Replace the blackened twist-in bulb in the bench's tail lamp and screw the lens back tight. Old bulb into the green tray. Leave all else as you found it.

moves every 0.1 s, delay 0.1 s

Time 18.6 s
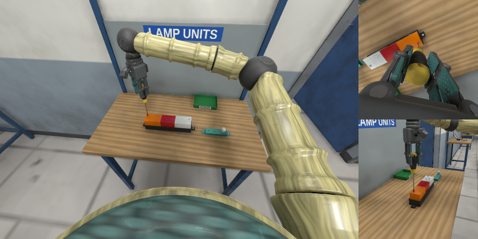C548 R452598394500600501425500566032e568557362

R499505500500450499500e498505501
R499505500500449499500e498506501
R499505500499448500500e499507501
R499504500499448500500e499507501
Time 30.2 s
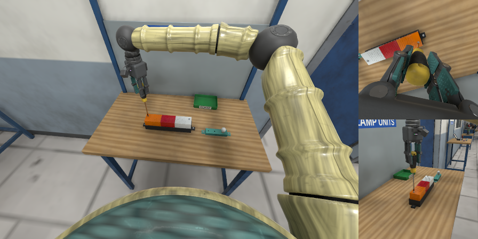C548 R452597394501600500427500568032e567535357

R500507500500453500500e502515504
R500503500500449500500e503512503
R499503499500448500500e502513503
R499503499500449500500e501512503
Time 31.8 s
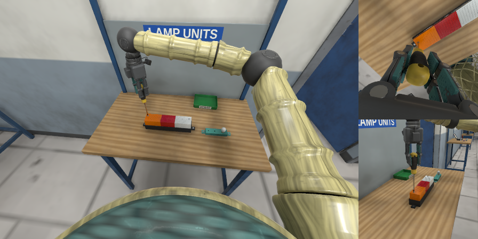C548 R452598394500600499573500431032e568553361

R500503500500449500500e501508501
R500503500500449500500e500507501
R500503500500449500500e500507501
R500503500500448500500e500507501
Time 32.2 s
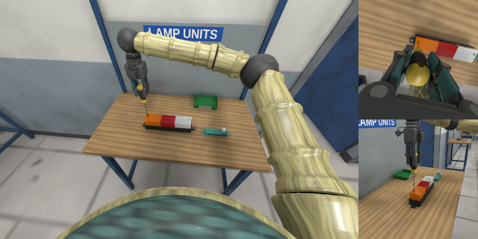C548 R452598394500600499600500502032e568555362

R500503500500449500500e500507501
R500503500500449500500e499506501
R500503500500449500500e499507501
R500503500500464500500
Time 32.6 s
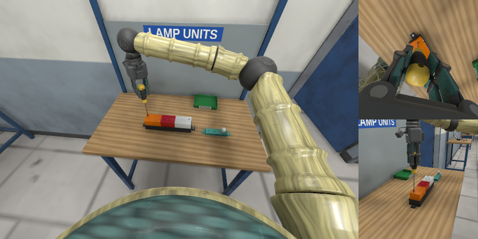C548 R452598394500600500577500564032e568557362

R500503500500485500500
hold
R499503500
hold
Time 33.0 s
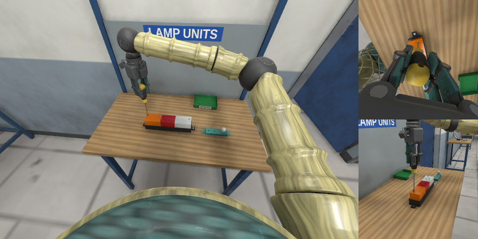C548 R452598394500600500560500580032e567557362

R499500500500499500500
R500495500
R500494500500513500500e499498500
R500495499500535500500e499498500
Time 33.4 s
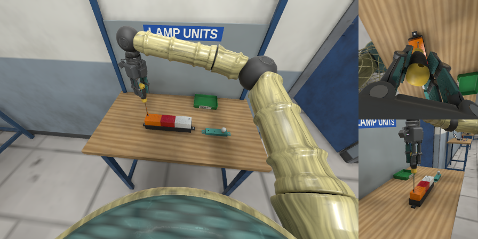C548 R452597394500600500566500575032e567557362

R500499499500547500500e502495499
R500500500501549501500e503494499
R500500500501549501500e502494499
R499499499500550500500e500495499
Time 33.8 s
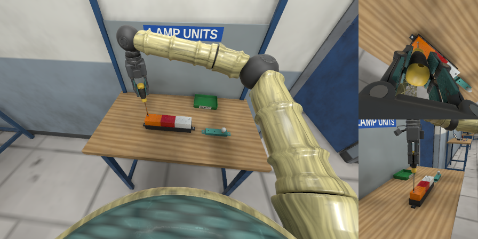C548 R452597394500600500598500521032e568555361

R499499499500550500500e500494499
R499500499500549500500e500493499
R500499500500549500500e500493499
R500499500500550501500e501494499
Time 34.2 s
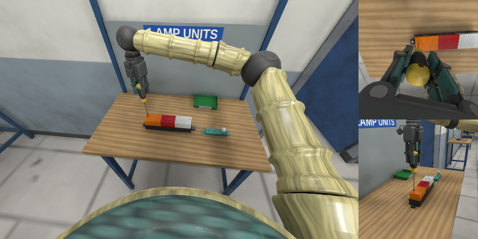C548 R452597394500600500580500441032e568552361

R499500500500550501500e500493499
R499500500500550500500e499494499
R499499500500550500500
R499499500500549500500e500491498
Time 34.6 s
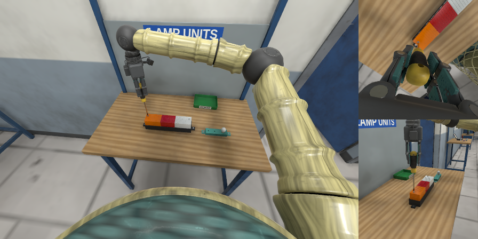C548 R452597394500600500517500401032e568548360

R500499500501549500500e499493499
R500500500500550500500
R500500500500550501500e500490498
R500499500501550501500e501492498
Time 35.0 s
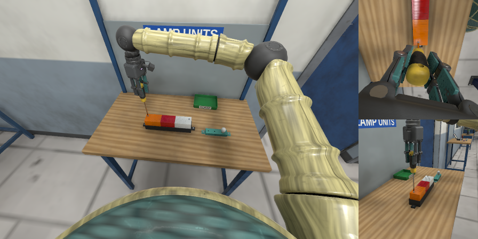C548 R452597394500600500444500417032e568544359

R500499500500550500500e500492498
R500499500500549500500e498490498
R500500500500549500500e499489497
R500499501500549501500e499488497
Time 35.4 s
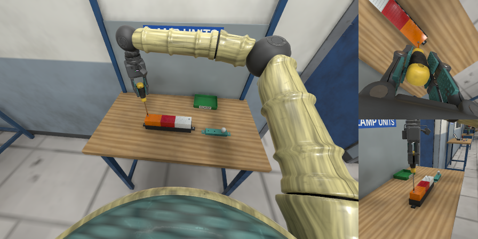C548 R452597394500600500403500478032e568540358

R501499500500550501500e499488497
R501499500500550500500e499488497
R500500500500550500500e498489497
R500500500500548500500e498487496
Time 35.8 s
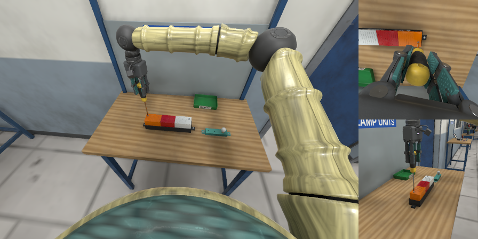C548 R452597394500600500414500551032e567535357

R500502500501519500500
R500506500500478500500e502510503
R500508500500455500500e504518505
R500505500500450500500e503515504
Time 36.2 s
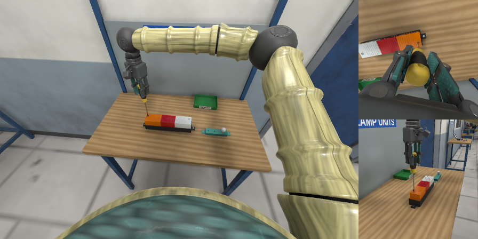C548 R452598394500600500408500538032e567537358

R499503499500449500500e501514504
R499503499500449499500e501515504
R499503500499449499500
R500503500499449500500e501513503
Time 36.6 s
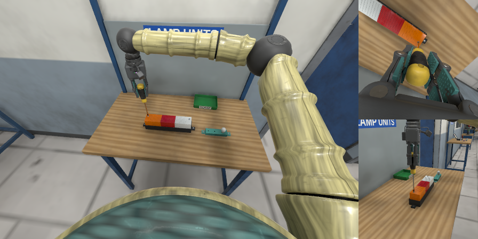C548 R452598394500600501407500462032e568541359

R500503499500449500500e502515503
R500503499500449500500e501513503
R500503500499449499500e499513503
R500503500500449499500
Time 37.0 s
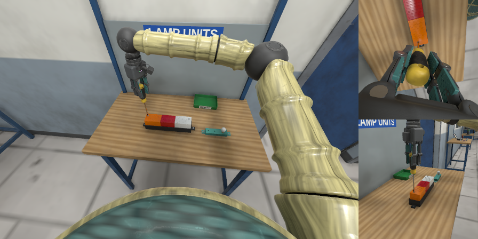C548 R452598394499600500460500408032e568547360

R500503499500449499500e499509502
R500503499500449499500e500512502
R500503500500449500500e500510502
R500503500500449500500e499509502
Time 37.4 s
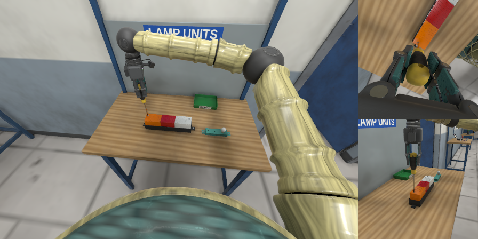C548 R452598394499600500536500407032e568550361

R500503500500449500500e499510502
R500503500500449500500e501508501
R500503500500448500500e501507501
R500503500500448500500e501508501
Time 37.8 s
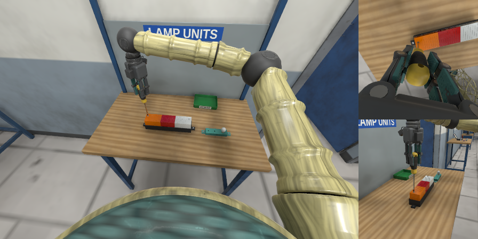C548 R452598394500600500591500459032e568553361

R500503500500449500500e498509502
R500503501500449500500e500507501
R500503501500449500500e500507501
R500503500500449500500e500508501
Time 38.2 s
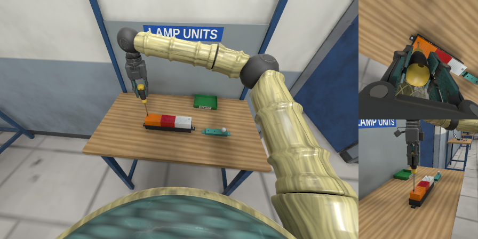C548 R452598394500600499594500535032e568556362

R500503500500449500500e500507501
R499503500500458500500
R499503500500479500500
hold
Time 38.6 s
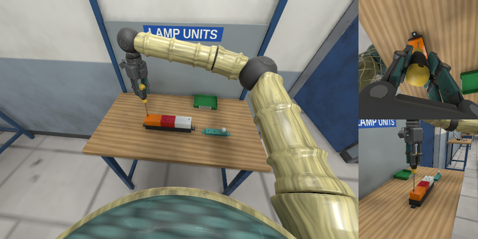C548 R452598394500600500560500580032e567557362

hold
R500498500500499500500e500502500
R500494500500502500500e499500500
R500494500500520500500e498496500
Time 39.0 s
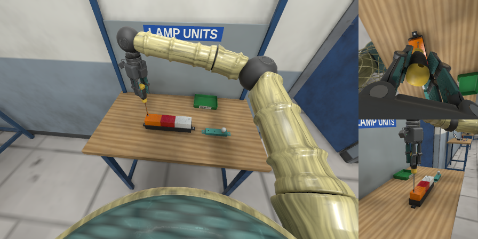C548 R452597394500600500561500580032e567556362

R500496499500539500500e501493499
R499499499500548500500e501495499
R499500500500550500500e501495499
R499500500500549500500e501495499
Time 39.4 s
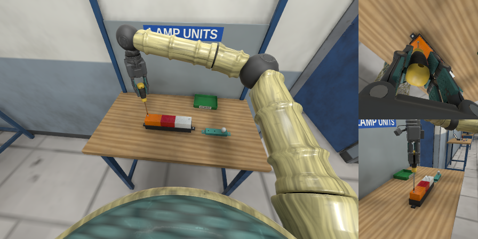C548 R452596394500600499597500525032e567554361

R500499499501550500500e502495499
R500499499501550500500
R500499500500549501500e501493499
R499500500500549501500e501495499
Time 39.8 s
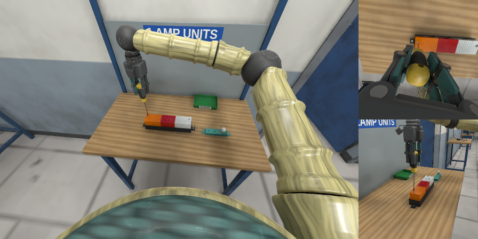C548 R452596394500600500588500452032e568551361

R499500500500550500500e499494499
R499499500500550500500e498492499
R499499500500549500500e501491498
R500500500501549500500e501491498
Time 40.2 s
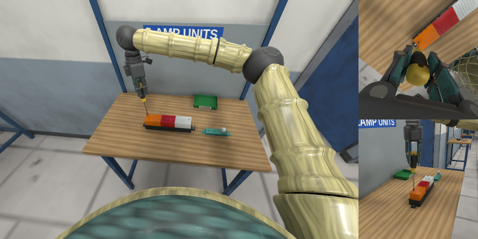C548 R452596394500600500530500405032e568548360

R500500500501550500500e501492498
R500500500500550501500e501491498
R500499500500550501500e501491498
R500499500500549500500e499491498
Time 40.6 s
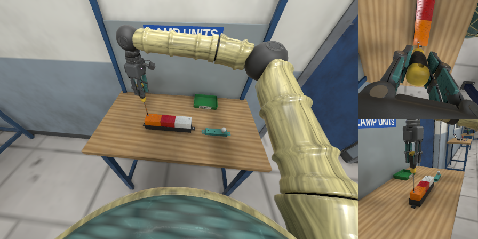C548 R452596394499600500456500410032e568544359

R500499500500549500500e498490498
R499499500500550500500e499489497
R500499500500550501500e500488497
R500500500500550501500e499488497
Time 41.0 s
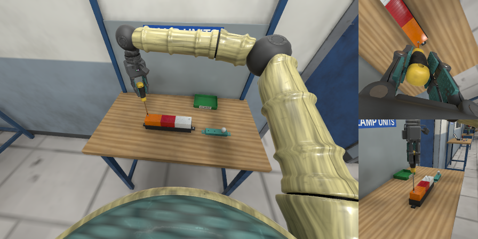C548 R452596394500600500406500465032e568539358

R501500500500550500500e499489497
R500499501500549500500e498488497
R500499500500549500500e498486496
R500499500500549500500e498487496
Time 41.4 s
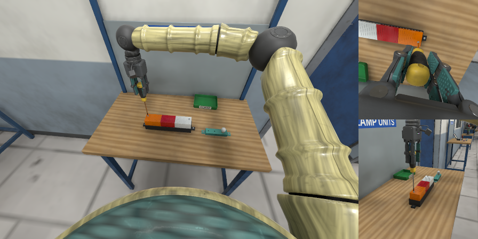C548 R452597394500600500408500539032e567534357

R501500500501542500500e499490497
R500504500500507500500
R500508500500469500500e502513504
R500507500500453500500e503518505
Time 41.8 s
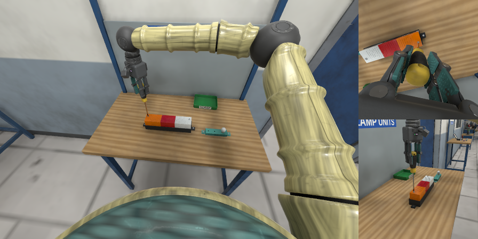C548 R452598394501600500414500550032e567534357

R500504500500449500500e503516504
R499503500500449500500e502514504
R499503499500449500500e501514504
R499503499500449499500e501513503
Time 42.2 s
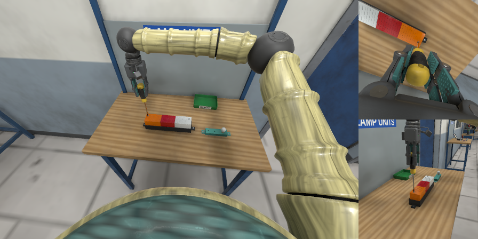C548 R452598394500600501403500476032e568540359

R500503499499448500500e501513503
R500503500499449500500e501513503
R500503499500449499500e501513503
R500503499500448499500e500512503
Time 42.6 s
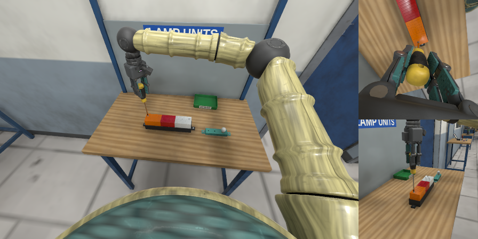C548 R452598394499600500448500415032e568545360

R500503500500448499500e501510502
R501503500500449499500e500510502
R501503500500449499500e500511502
R500503500500448499500
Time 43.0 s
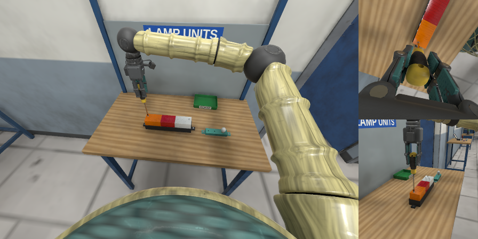C548 R452598394499600500523500403032e568549361

R500503500500449499500e498509502
R500503500500449499500
R500503500500449500500e501508501
R500503500500448500500e502511501
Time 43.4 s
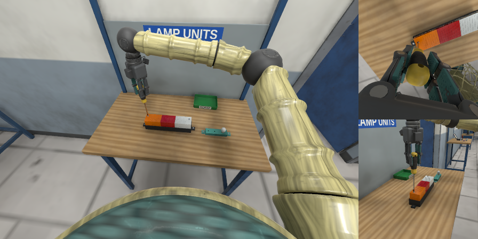C548 R452598394500600499584500446032e568551361

R500503500500448500500e499511502
R500503500500449500500e501507501
R500503500500449500500e500507501
R500503500500448500500e500507501
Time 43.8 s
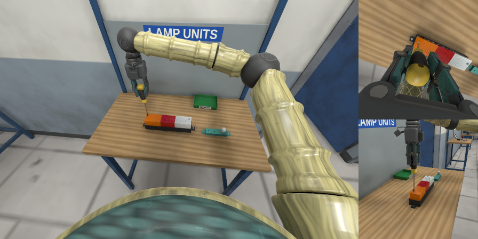C548 R452598394500600500598500521032e568554362

R500503500500448500500e500507501
R500503500500449500500e500507501
R500503500500465500500
R499503500500485500500
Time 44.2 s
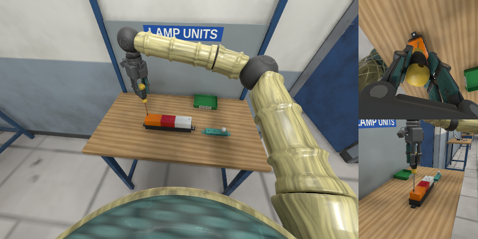C548 R452598394500600500562500578032e568556362

R499503500
hold
hold
R500496500e500500500
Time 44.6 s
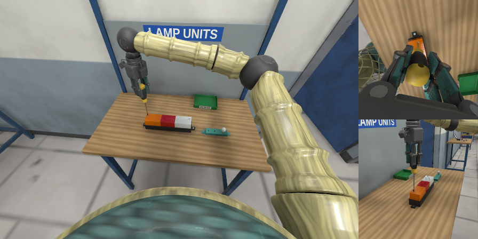C548 R452598394500600500560500580032e568556362

R500487500500502500500e498497500
R506484499500515500500e503492499
R513488498500532500500e511484497
R518494498500542500500e519472493
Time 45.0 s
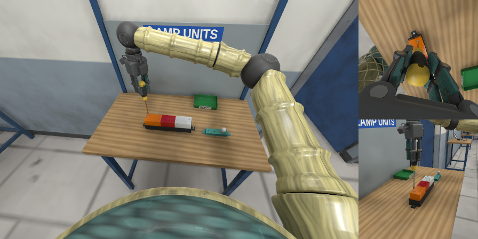C548 R455593394500600500577500563032e570553361

R520497498500545500500e521474492
R520499498500546500500e520486494
R520500498500547500500e520492495
R520499499500548501500e521491494
